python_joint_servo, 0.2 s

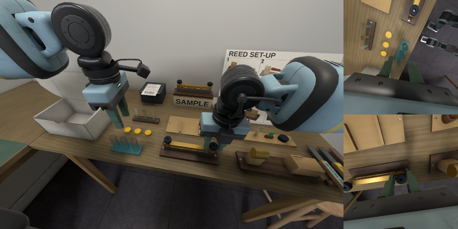R joints 137 29 -92 110 -80 90 79, 466 -84 62, 0 1 -100, 5 -100 -1, 33. L joints 152 46 -95 113 112 -95 -15, 459 196 149, -1 -1 -100, -99 -12 1, 40. Torso joints 254. Base. Camera 242 13 381, 74 12 -67, 16 -99 0
right.servo_j([2.385, 0.499, -1.598, 1.925, -1.400, 1.566, 1.375])
right.gripper.move(0.033)
left.servo_j([2.647, 0.800, -1.654, 1.978, 1.957, -1.656, -0.266])
left.gripper.move(0.040)
torso.move(0.254)
base.move(0.000, 0.000, 0.000)

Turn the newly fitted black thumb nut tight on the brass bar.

right.servo_j([2.355, 0.499, -1.564, 1.928, -1.422, 1.594, 0.878])
left.servo_j([2.646, 0.800, -1.655, 1.978, 1.957, -1.656, -0.266])
